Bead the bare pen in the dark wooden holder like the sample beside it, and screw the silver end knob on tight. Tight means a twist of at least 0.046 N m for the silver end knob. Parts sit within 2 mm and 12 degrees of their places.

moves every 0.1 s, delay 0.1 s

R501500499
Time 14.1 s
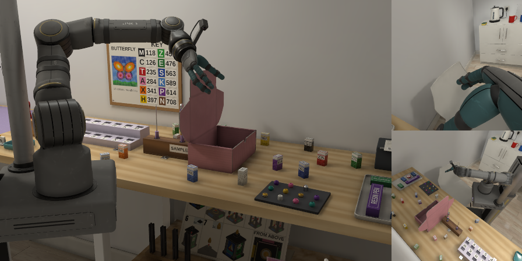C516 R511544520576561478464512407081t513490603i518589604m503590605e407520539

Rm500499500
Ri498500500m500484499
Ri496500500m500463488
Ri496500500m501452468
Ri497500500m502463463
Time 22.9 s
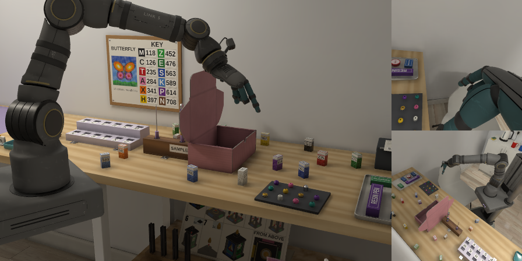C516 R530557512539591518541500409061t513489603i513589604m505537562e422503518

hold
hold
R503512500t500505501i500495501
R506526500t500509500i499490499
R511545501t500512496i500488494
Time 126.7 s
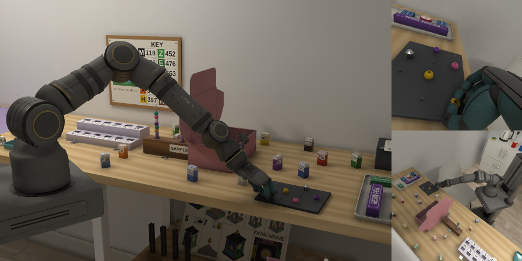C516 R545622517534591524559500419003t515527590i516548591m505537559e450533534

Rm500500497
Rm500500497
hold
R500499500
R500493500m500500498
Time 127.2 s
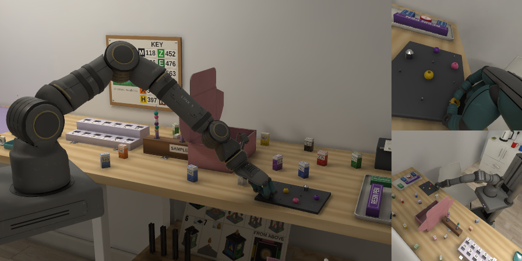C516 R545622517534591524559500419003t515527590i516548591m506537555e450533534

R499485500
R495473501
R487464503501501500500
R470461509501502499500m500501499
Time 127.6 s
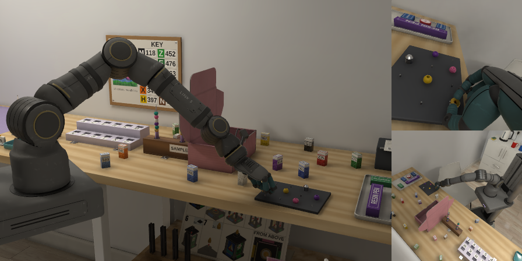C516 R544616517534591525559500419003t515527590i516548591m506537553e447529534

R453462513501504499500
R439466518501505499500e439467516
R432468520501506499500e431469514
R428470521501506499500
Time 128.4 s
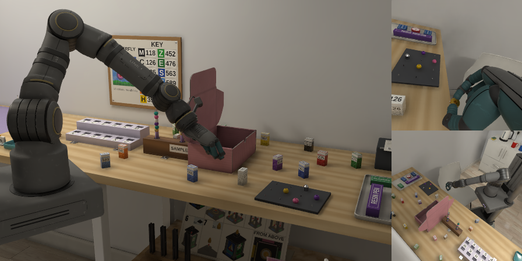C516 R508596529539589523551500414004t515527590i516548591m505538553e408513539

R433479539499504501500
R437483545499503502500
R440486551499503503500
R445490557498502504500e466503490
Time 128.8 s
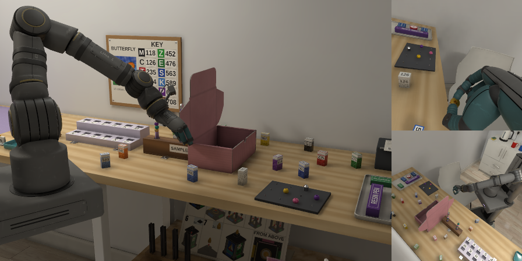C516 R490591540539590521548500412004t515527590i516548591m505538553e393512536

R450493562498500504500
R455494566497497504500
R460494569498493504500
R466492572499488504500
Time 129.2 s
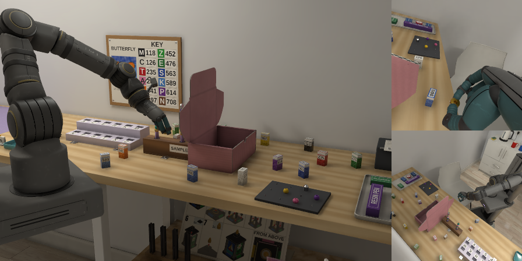C516 R474588561535592519549500413004t515527590i516548591m505538553e383514534

R471490572499483503500
R478487568500478502500
R485484563501475501500
R492483555502473500500
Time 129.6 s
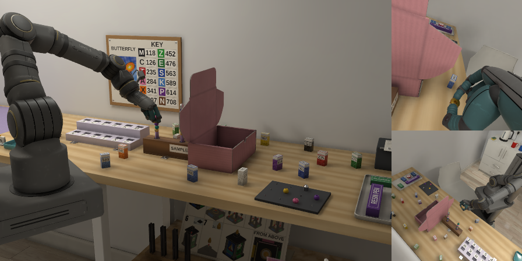C516 R466585582528593524565500424004t515527590i516548591m505538553e383515536

R497482550502472499500
R500482545502472499500
R502482543502472498500
R503482541503472499500
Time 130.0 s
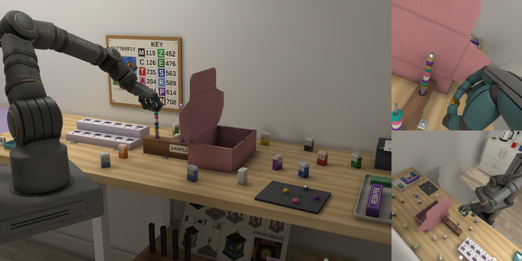C516 R465581595522592532582501442004t515527590i516548591m505538553e384514536

R503482540503473498500
R503485537503475499500
R503489532503478499500
R503499523502484499500
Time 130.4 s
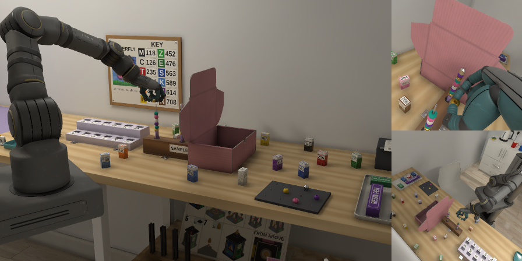C516 R465575609512591540595501469004t515527590i516548591m505538553e390512535

R503508513
R501511506
hold
hold
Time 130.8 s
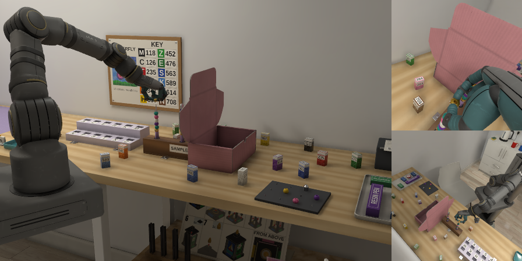C516 R466577612510591541597500477004t515527590i516548591m505538553e391512536

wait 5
R502500499
hold
hold
hold
hold
R502501498
R502503498
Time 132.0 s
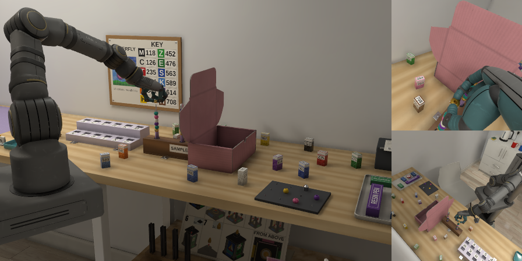C516 R466578612510591541597500477004t515527590i516548591m505538553e391512536

R502505498
R502506499
R501506499
R501506499
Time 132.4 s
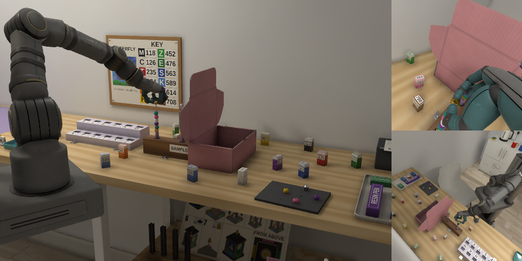C516 R466580612510590541597500477004t515527590i516548591m505538553e391513537

hold
hold
hold
hold
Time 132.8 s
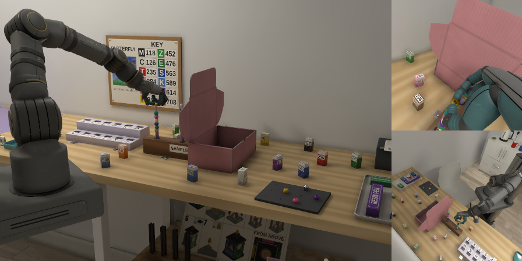C516 R466581612510591541597500477004t515527590i516548591m505538553e391513537

R501506499
R501512500
R501515500
R501514500t500503499i500496498
Rt500501500i500499500
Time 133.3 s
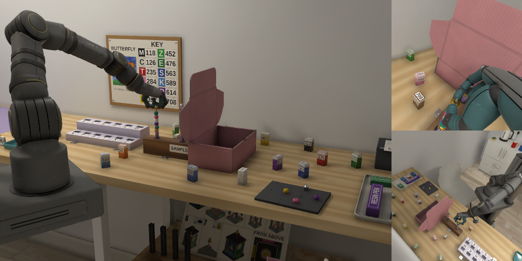C516 R466585612510591541597500477004t515527590i516548591m505538553e390515539

R501505499t500499500i500501500
Rt500499500
Rt500498500i500502500
Rt500497500i500503500
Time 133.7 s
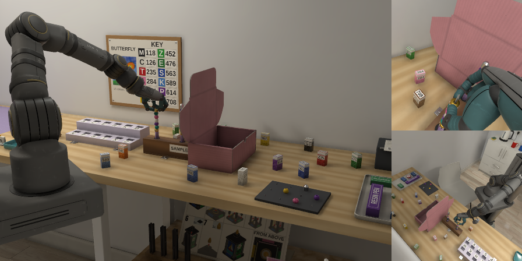C516 R466586612510591541597500477006t515525590i516550592m505538553e390515539

Rt500495501i500504500
Rt500498500i500505500m500500502
Rt500501500i499503500m500499505
Ri499502500m500498506
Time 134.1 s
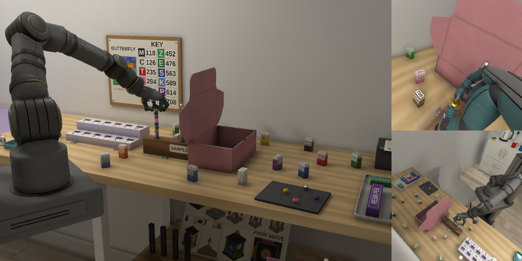C516 R466586612510591541597500477012t514522591i515554592m505537554e390515539

Rm500499506
Rm500500505
hold
hold
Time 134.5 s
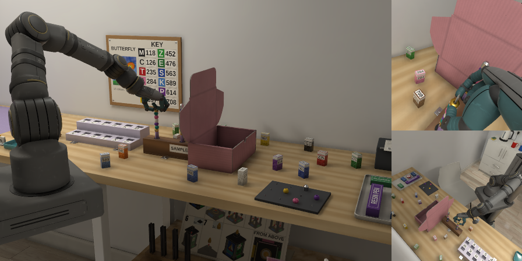C516 R466586612510591541597500477010t514523591i515555592m505536561e390515539

R498492490t500497500i500503500m500500501
R496485480500501500500
R495484467499506501500
R495490459498513501500
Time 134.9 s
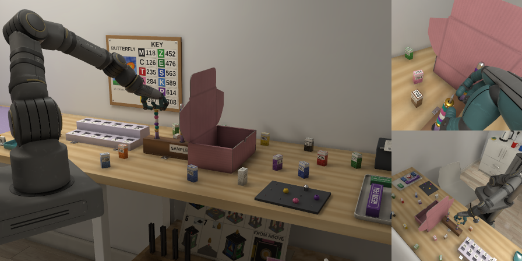C516 R465583608510590541597500476014t514521591i515558592m505536562e389512535

R496500458497520502500
R496508459497524502500
R497513461497527502500
R498515462497528502500
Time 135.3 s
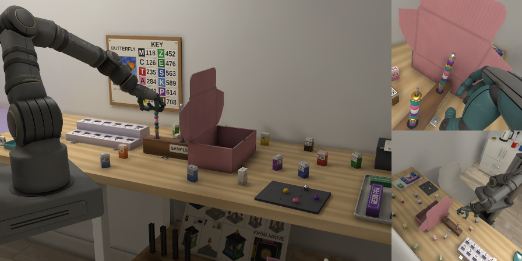C516 R464584595517592536590501456014t514521591i514558592m505536562e384512532

R499515461496528502500
R501515459496528503500
R505515453496527503500
R511514447497527502500
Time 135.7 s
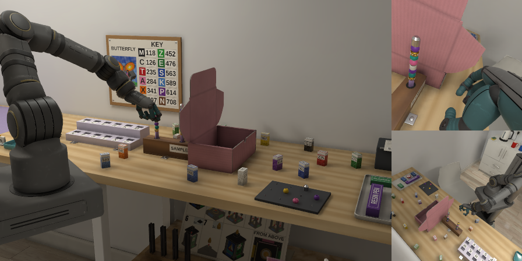C516 R464588583524593527573501432014t514521591i515558592m505536562e381515535

R519512439498523501500
R528508434499519500500
R537502432500511499500
R544498432501505498500
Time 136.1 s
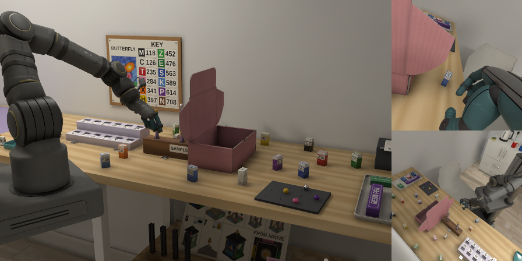C516 R470591565528594521557501418014t514521591i515558592m505536562e383514534

R550496436502500497500
R554497440502497496500e527486494
R559500445502496496500
R563503449502497496500
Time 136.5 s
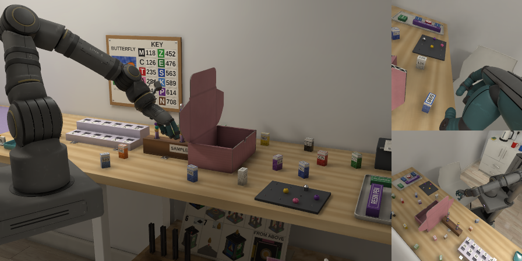C516 R484590548531593522557501418014t514521591i515558592m505536562e387511532

R567506454503498496500
R569509458503499496500
R572511463503499495500
R573514466502500496500
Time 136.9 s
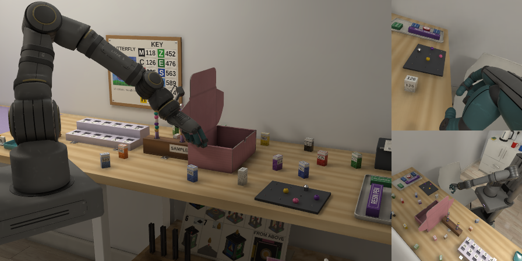C516 R506593533534591526559501419014t514521591i515558592m505536562e406509535

R574516469502501496500
R575518471502502496500
R575519472503502496500
R576520473
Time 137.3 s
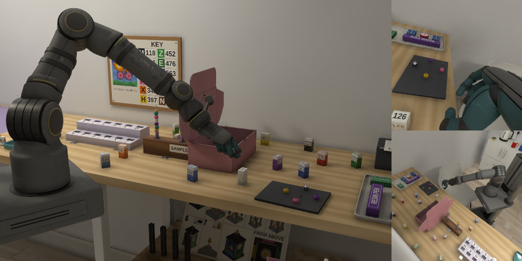C516 R528598524538589526558500419014t514521591i515558592m505536562e427515536

R576521474503502497500
R575521474503502497500
R575521474503502497500
R574521474503502497500
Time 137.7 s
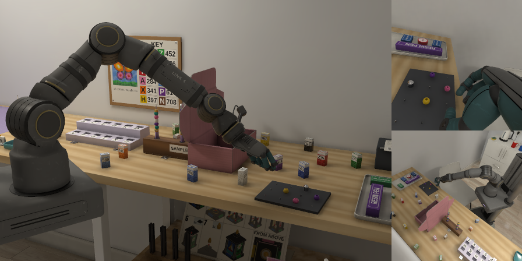C516 R550603516540587528557500418014t514521591i515558592m505536562e447524530

R572522475503502497500
R566523477502502497500
R549525483502502497500
R530526490
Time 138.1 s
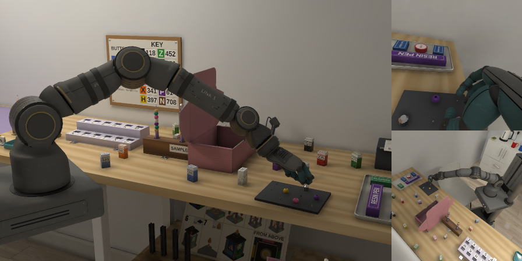C516 R570610508543586528555500416014t514521591i515558592m505536562e462540520

R514520496
hold
R502505500
hold
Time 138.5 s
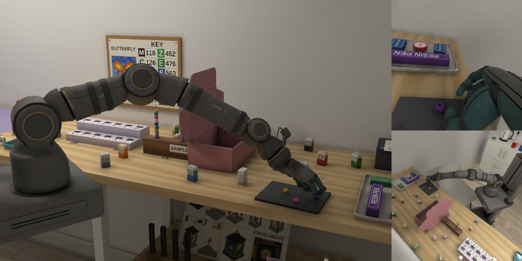C516 R574615507544585529554500416014t514521591i515558592m505536562e464546518

hold
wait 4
R499500501
hold
hold
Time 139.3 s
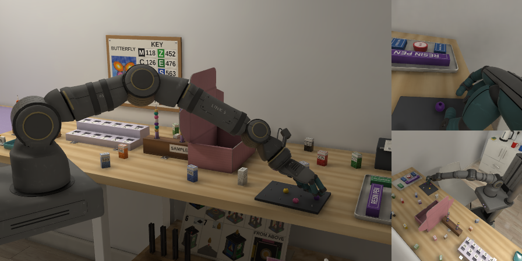C516 R574615508544585529554500416014t514521591i515558592m505536562e464546519

hold
hold
R506504503
R511508506
R514512508
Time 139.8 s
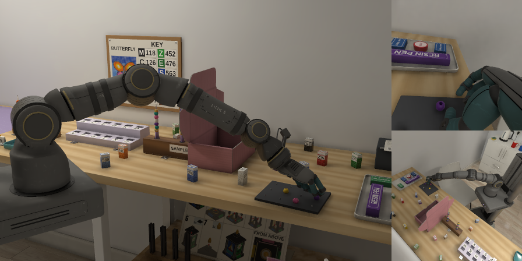C516 R574615508544585529554500416014t514521591i515558592m505536562e465548518

R513514508
R508514505
R505513503
R502509501
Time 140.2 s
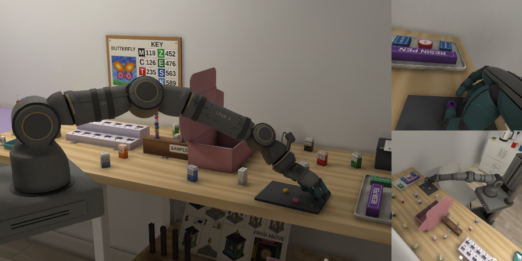C516 R578619510544585529554500416014t514521591i515558592m505536562e467554517

hold
R500502500
Rt500503500i500497500
Rt500505500i500495500
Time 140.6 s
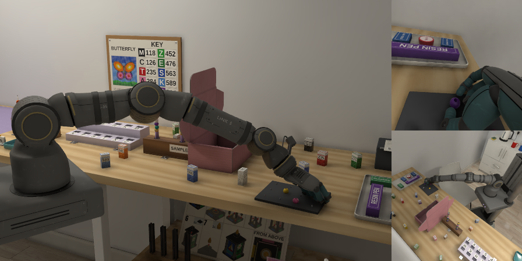C516 R578621510544585529554500416014t514521591i515558592m505536562e467557516

Ri500495500
Ri500495500
Rt500502500i501495500
Ri501495500
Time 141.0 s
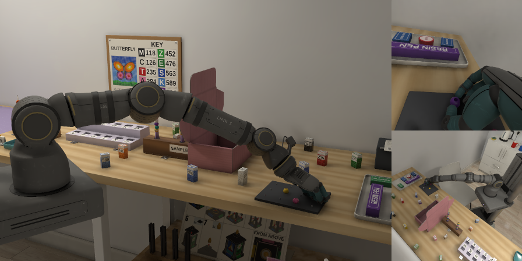C516 R578622510544585529554500416007t514525591i515553592m505536562e467556516

Rt500502500i501495500
Rt500499499i500499499
Rt500502498i500497498m500500499
Rt501503498i501496497m500500497
